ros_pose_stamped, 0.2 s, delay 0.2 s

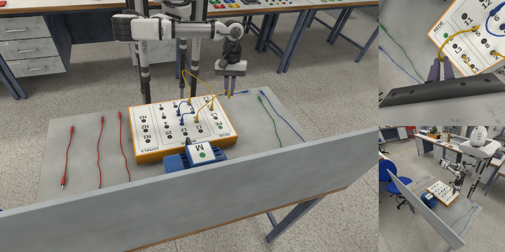R 669 103 193, 30 -1 -96, -51 -85 -15, 10. Base. Camera 1272 -268 746, -63 23 -74, 29 96 5
pose: {position: {x: 0.6689, y: 0.1032, z: 0.1933}, orientation: {x: -0.951, y: 0.272, z: -0.145, w: 0.038}}
gripper: {position: 0.0104}
base: {forward: 0.0000, left: 0.0000, turn_left: 0.000}

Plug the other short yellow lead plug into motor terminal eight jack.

pose: {position: {x: 0.6623, y: 0.0757, z: 0.2111}, orientation: {x: -0.982, y: 0.051, z: -0.175, w: 0.044}}
gripper: {position: 0.0000}
base: {forward: -0.0001, left: 0.0001, turn_left: 0.000}
